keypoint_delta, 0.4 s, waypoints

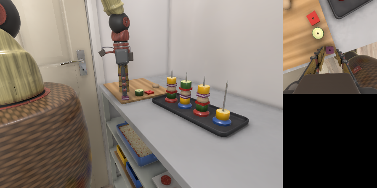R -84 221 692, 0 100 0, 13 0 -99, 41. Camera 279, -1 33 94, 100 3 0

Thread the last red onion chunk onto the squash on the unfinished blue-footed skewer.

R499525500504499487501500515
